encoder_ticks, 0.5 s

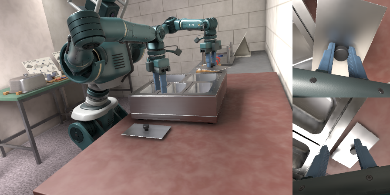R joints 117 43 -106 125 -72 81 33, 344 -136 155, -1 1 -100, 70 -71 -2, 48. L joints 118 51 -117 94 -74 86 0, 486 296 159, -1 2 -100, 61 79 1, 25. Torso joints 305. Base. Camera 647 -927 383, -41 87 -29, 91 38 -14
3380,2536,838,3473,1234,2964,2427,48,3390,2631,717,3112,1211,3022,2043,25,305,0,0,2048

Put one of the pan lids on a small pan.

3466,2773,768,3551,1224,3038,2656,48,3340,2434,792,3114,1244,2991,1995,0,305,0,0,2048
